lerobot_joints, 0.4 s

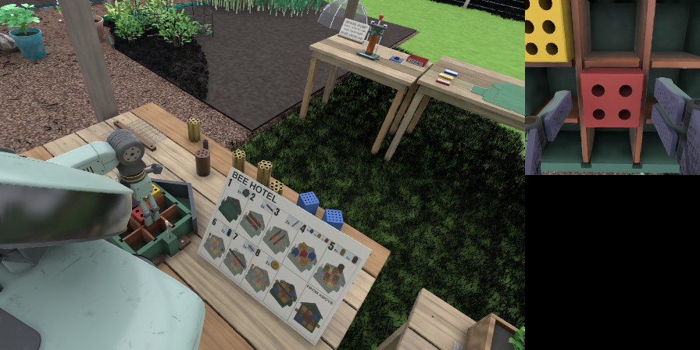R joints -106 101 76 127 73 94 -8, 508 239 97, 1 1 -100, -26 -97 -1, 78. Torso joints 609. Base. Camera 96 -261 821, 69 23 -68, 40 -91 10
{"j1.pos": -105.8, "j2.pos": 101.5, "j3.pos": 76.0, "j4.pos": 127.0, "j5.pos": 73.0, "j6.pos": 93.8, "j7.pos": -8.1, "grip.pos": 65, "t1.pos": 608.7, "forward.pos": 0.0, "left.pos": 0.0, "turn_left.pos": 0.0}

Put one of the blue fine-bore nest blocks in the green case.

{"j1.pos": -95.2, "j2.pos": 106.8, "j3.pos": 75.3, "j4.pos": 118.3, "j5.pos": 68.4, "j6.pos": 94.7, "j7.pos": -16.3, "grip.pos": 65, "t1.pos": 608.6, "forward.pos": 0.1, "left.pos": -0.1, "turn_left.pos": 0.0}
